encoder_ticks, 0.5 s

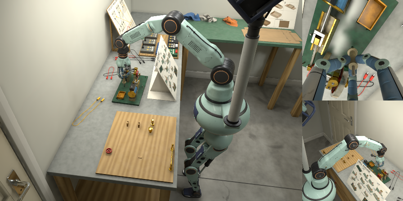R joints 14 43 77 2 54 -12, 583 -146 966, 1 0 -100, 100 -5 1, 12, tips 0 -13 146, 13 7 146, -12 7 146. Torso joints 314. Base. Camera 266 1120 1853, 8 -76 -65, -99 -12 3
2208,2540,2926,2066,2665,1907,12,0,-13,146,13,7,146,-12,7,146,314,0,0,2048

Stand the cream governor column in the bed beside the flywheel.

2213,2546,2937,2082,2645,1892,0,0,-3,141,1,0,139,-1,-1,140,314,0,0,2048
